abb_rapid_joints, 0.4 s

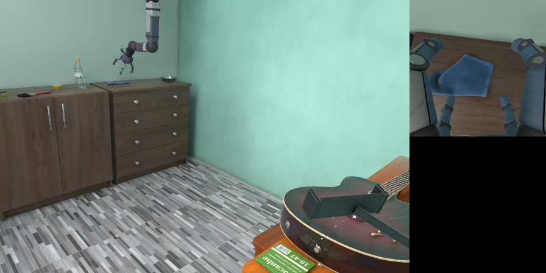R joints -13 -6 101 -2 -56 131, 416 103 955, 61 16 -77, -30 -86 -41, 141, tips 0 -79 146, 78 0 146, 0 78 147, -79 0 146. Torso joints 571. Base. Camera -2249 886 1282, 81 -50 -32, -51 -86 5
MoveAbsJ [-13.0,-5.5,101.3,-1.9,-56.4,131.3], vmax, fine, tool0;
g_MoveTo 140.9;
Set_thumb [0.0,-78.5,146.4];
Set_index [77.9,-0.1,146.4];
Set_middle [-0.3,78.4,146.7];
Set_ring [-78.8,0.2,146.2];
Set_torso [571.2];
Set_base [0.0,0.0,0.0];

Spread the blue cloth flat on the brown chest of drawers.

MoveAbsJ [-7.2,4.4,81.8,1.6,-46.8,126.4], vmax, fine, tool0;
g_MoveTo 141.1;
Set_thumb [0.0,-78.6,146.3];
Set_index [78.8,0.0,146.9];
Set_middle [-0.4,78.5,146.6];
Set_ring [-78.8,0.2,146.7];
